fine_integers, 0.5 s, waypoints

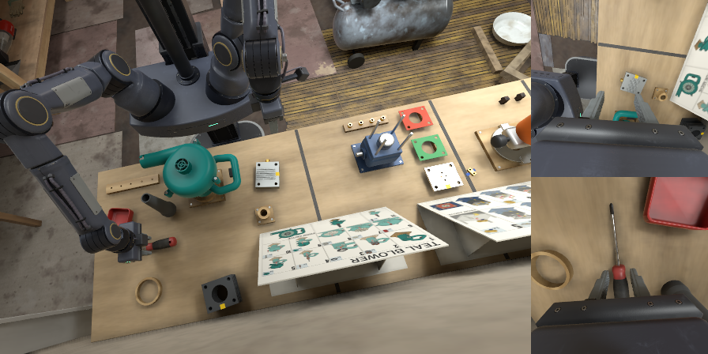R 538 -212 36, 0 -1 -100, -100 1 0, 38. L 308 268 248, 0 0 -100, 100 4 0, 54. Base. Camera 714 242 888, -36 -3 -93, 19 98 -10
53751,-21200,3626,22037,-22319,89,3761,30789,26839,24847,21745,22615,-2,5423,0,0,0

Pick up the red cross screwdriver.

53755,-21254,2005,22047,-22331,99,0,30783,26840,24841,21748,22620,12,5423,23,20,4
